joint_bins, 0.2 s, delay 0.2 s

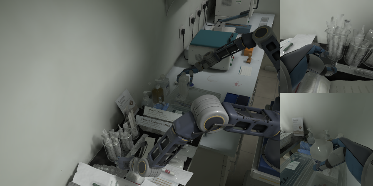R joints 64 73 53 88 27 29 -45, 772 -261 884, 4 82 -58, 100 -5 0, 71, tips 13 -3 105, 17 81 106, 4 81 105, -11 81 102. L joints 34 58 -1 85 103 40 -75, 818 377 875, 39 -63 -67, -85 -53 0, 48, tips 12 -10 105, 18 -70 106, 4 -70 106, -11 -67 102. Torso joints 526. Camera 338 901 1791, 44 -65 -62, -87 -47 -12

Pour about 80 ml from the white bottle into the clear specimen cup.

130 147 132 116 134 146 129 225 128 128 128 128 128 128 128 128 128 128 128 128 128 128 128 128 128 128 128 104 128 128 128 128 128 128 128 128 128 128 128 128 128
